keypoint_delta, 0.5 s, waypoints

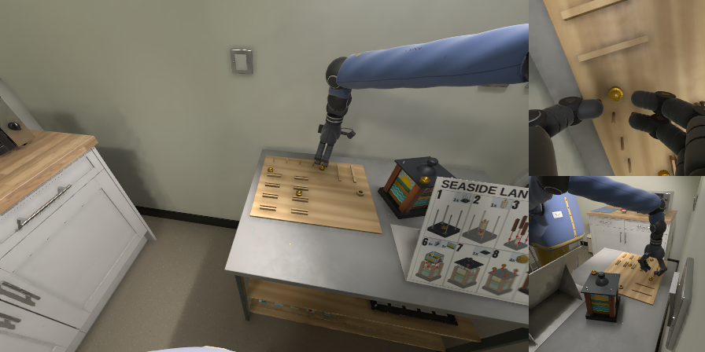R 255 548 697, 0 100 -1, -48 -1 -87, 32, tips 0 -28 158, 15 26 160, -15 26 160. Base. Camera 611, 0 68 74, 100 0 0

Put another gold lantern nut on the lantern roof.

R499552502503499506498500499t500500500i500501500m500501500 B500500500
